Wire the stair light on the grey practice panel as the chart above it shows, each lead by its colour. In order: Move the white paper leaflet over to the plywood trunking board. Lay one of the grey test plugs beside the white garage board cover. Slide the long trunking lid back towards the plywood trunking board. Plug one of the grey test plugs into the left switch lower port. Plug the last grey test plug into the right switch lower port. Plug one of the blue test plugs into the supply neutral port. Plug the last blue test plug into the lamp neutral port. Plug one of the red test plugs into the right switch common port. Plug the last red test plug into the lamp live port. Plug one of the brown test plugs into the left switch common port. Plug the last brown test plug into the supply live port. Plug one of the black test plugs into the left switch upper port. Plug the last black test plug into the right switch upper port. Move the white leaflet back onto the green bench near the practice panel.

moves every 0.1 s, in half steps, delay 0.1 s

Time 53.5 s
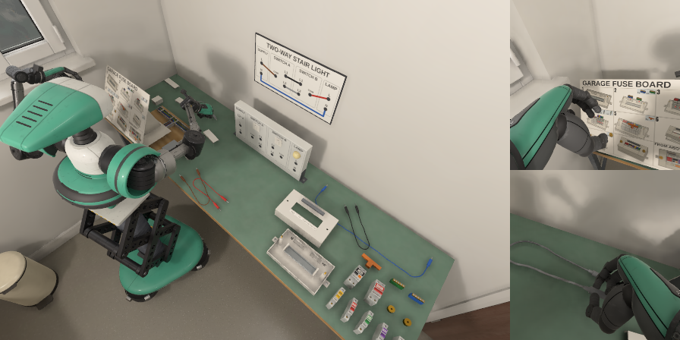C554 R436780552490598518586500551000t517535606i519555608m506544563r490541557l478541551e438722447 L298700518550586511486520403036t515479624i524428626m506429626r490460566l479461559e247736451

R514482482
R527466464
R545462438
R559462420e586492429
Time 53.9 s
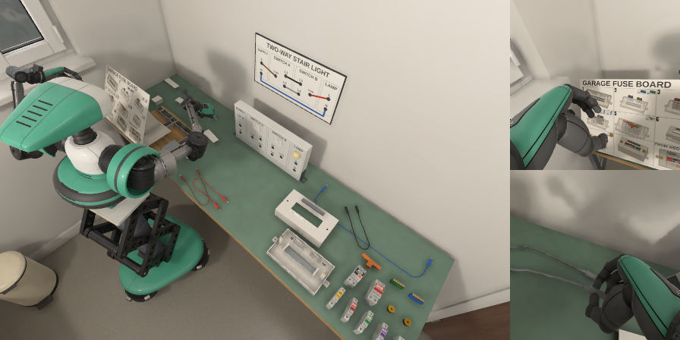C554 R440775547490598518586499551000t518535606i519555608m506545563r490543556l478542551e448722440 L298700519550586510485520403036t515479624i524428626m506429626r490460566l479461559e247736451

R570464408e588488414
R575468401498498501500e582488405
R576472398e572488398
R576476398e560484394
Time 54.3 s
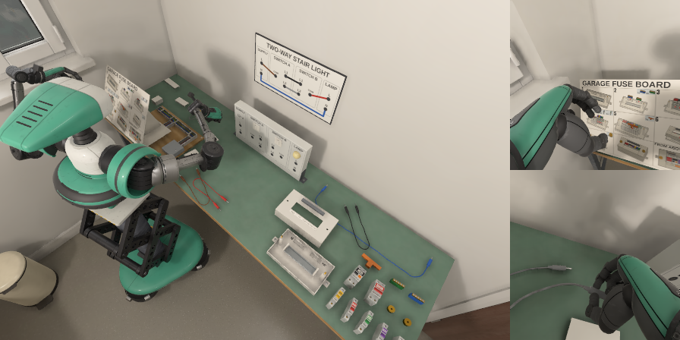C554 R455767528490598519586499551000t518535606i519555608m506545563r490543556l478542551e466720421 L298700518550586510485520403036t515479624i524428626m506429626r490460566l479461559e247736451

R577478400499498502500e552478393
R578480400e542474389
R578484398e532470390
R578486398e522464390
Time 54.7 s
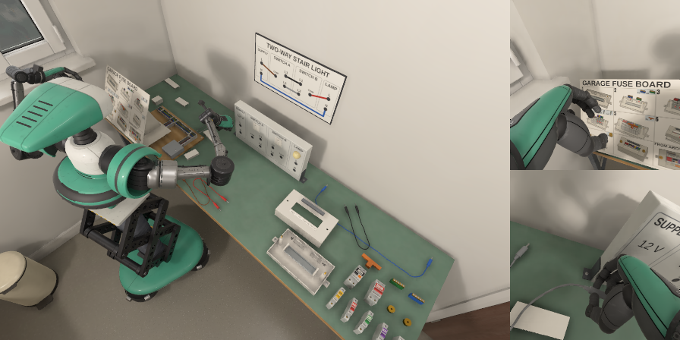C554 R471763506489598519585500552000t518535606i519555608m506545563r490543556l478542551e475714397 L298700518550586510485520403036t515479624i524428626m506429626r490460566l479461559e247736451

R578490398
R577490400498498501500
R576496398
R574498397500498500500
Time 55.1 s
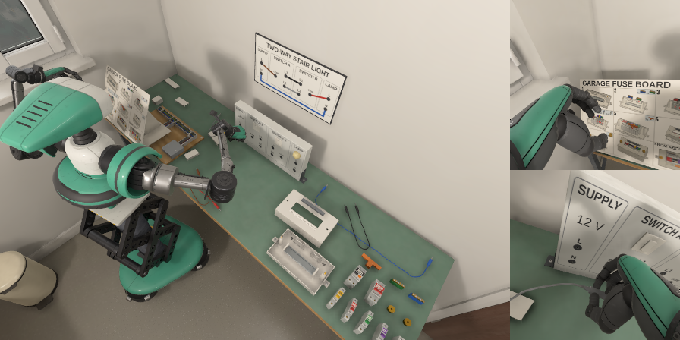C554 R486761487489598518585500552000t518535606i519555608m506545563r490543556l478542551e477708380 L298700518550586511485520403036t515479624i524428626m506429626r490460566l479461559e247736451

R571502396
R569504394
R563506390
R556510387501500502500
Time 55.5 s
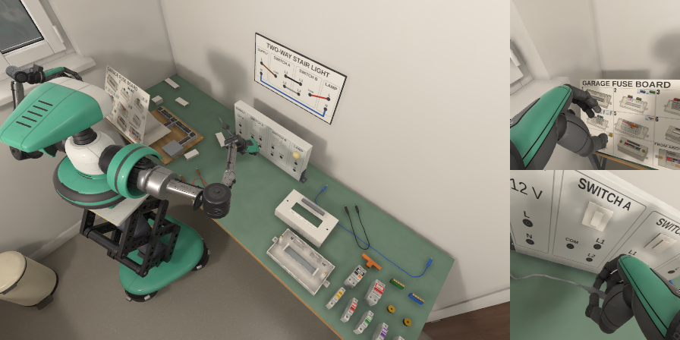C554 R503761462489598518585499553000t518535606i519555608m506545563r490543556l478542551e471694355 L298700518550586511485520403036t515479624i524428626m506429626r490460566l479461559e247736451

R547516384e460452436
R540520381500498500500
R530526380
R519534381
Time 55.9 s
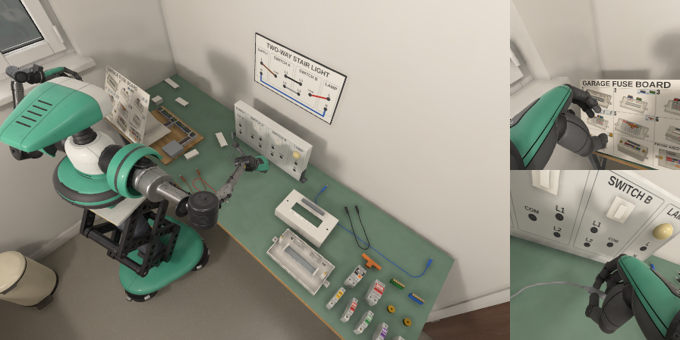C554 R512764440489598518584500554000t518535606i519555608m506545563r490543556l478542551e464686345 L298700518550586511486520403036t515479624i524428626m506429626r490460566l479461559e247736451

R512542383
R504550387
R498554403
R498552424
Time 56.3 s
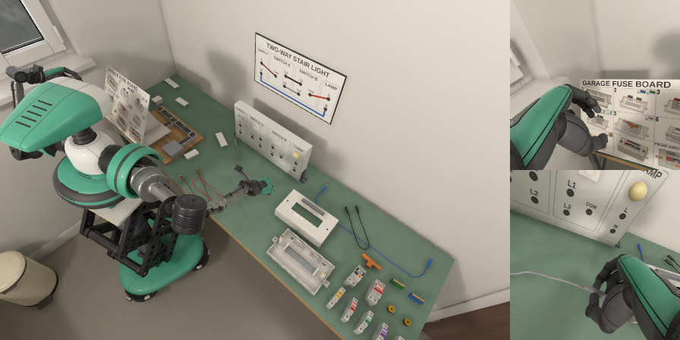C554 R514774412489598518584500555000t518535606i519555608m506545563r490543556l478542551e455677338 L298700518550586511486520403036t515479624i524428626m506429626r490460566l479461559e247736451

R497550449
R498544469
R498536484
R500526492t501508496i501492496
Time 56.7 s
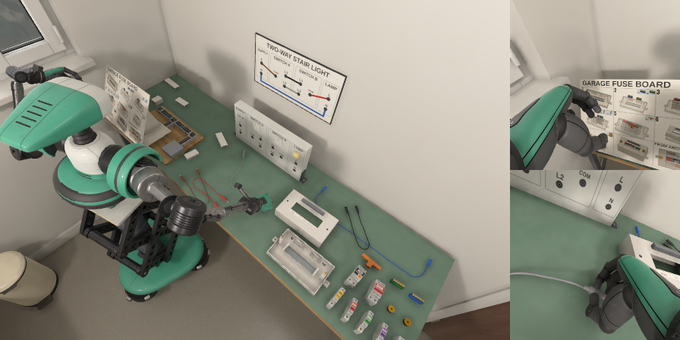C554 R514785402489598517584500555000t518535606i519555608m506545563r490543556l478542551e456680338 L298700518550586511485520403036t515479624i524428626m506429626r490460566l479461559e247736451

R501514496t500503499i500497499
Rt500499500i501500500
Rt500498500i500501500
Ri500501499
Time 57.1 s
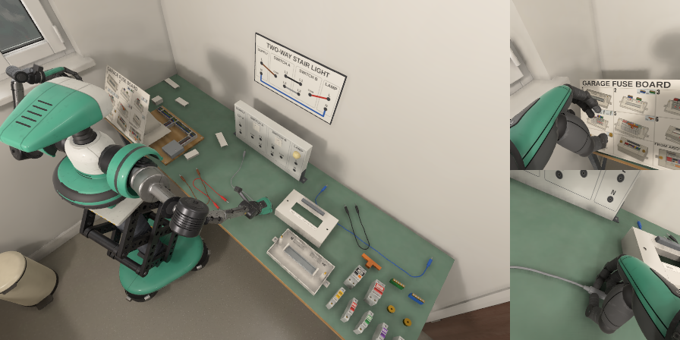C554 R514787401489598517584500555002t517534606i519557608m506545563r490543556l478542551e457681338 L298700518550586511485520403036t515479624i524428626m506429626r490460566l479461559e247736451

Rt500498500i500502499
Rt500494501i499507499m500499502r500499501l500499501
Rt499489500i498513499m500499505r500499502l500499504
Rt499493500i498510500m500498507r500498506l500499503
